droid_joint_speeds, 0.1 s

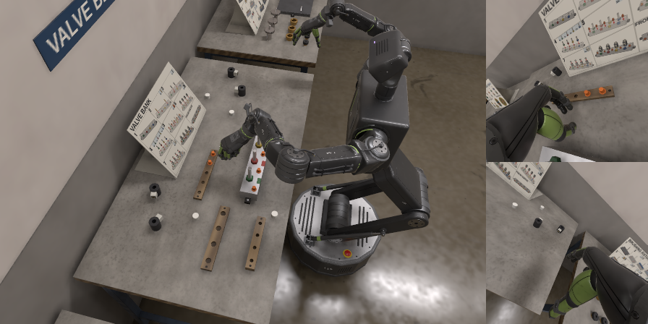R joints 106 105 -76 118 -88 83 -167, 335 -472 218, -1 -1 -100, 100 0 -1, 96, tips 15 -12 123, 23 106 124, 6 106 125, -10 40 66, -21 39 60. L joints 111 37 -116 105 63 -78 101, 545 194 108, 4 3 -100, -88 -48 -5, 24, tips 15 -27 124, 24 -66 126, 6 -67 126, -10 -40 65, -21 -39 59. Torso joints 349. Base. Camera 281 1034 1212, 15 -59 -80, -97 -24 -1

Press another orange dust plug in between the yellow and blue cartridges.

[0.00, 0.00, 0.00, 0.00, 0.00, 0.00, 0.00, 0.00, 0.000, 0.000, 0.000, 0.000, 0.000, 0.000, 0.000, 0.000, 0.000, 0.000, 0.000, 0.000, 0.000, 0.000, 0.000, -0.39, -0.45, 0.07, -1.07, 0.00, 0.29, -0.37, 0.74, 0.000, 0.000, 0.000, 0.000, 0.000, 0.000, 0.000, 0.000, 0.000, 0.000, 0.000, 0.000, 0.000, 0.000, 0.000, 0.000, 0.000, 0.000, 0.00]
